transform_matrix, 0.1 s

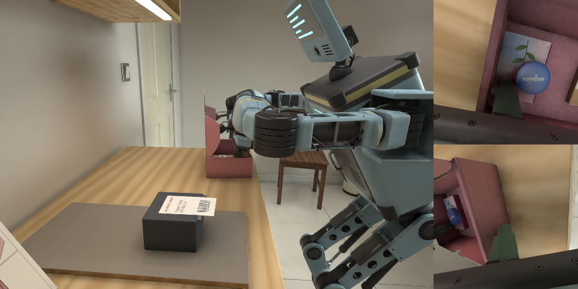R 486 -199 895, 9 58 -81, 8 -81 -58, 0. L 470 40 882, 17 2 -98, 10 -100 0, 0. Base. Camera 503 926 1228, 4 -96 -29, -100 -4 1
right matrix: 0.993 0.076 0.087 0.486 0.011 -0.812 0.584 -0.199 0.115 -0.579 -0.807 0.895; gripper: 0.000
left matrix: 0.980 0.098 0.175 0.470 0.097 -0.995 0.018 0.040 0.175 0.000 -0.984 0.882; gripper: 0.000
base: 0.000 0.000 0.000

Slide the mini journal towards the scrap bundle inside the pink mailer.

right matrix: 0.993 0.076 0.087 0.486 0.011 -0.811 0.584 -0.199 0.115 -0.579 -0.807 0.895
left matrix: 0.980 0.098 0.172 0.470 0.096 -0.995 0.018 0.036 0.173 -0.001 -0.985 0.880
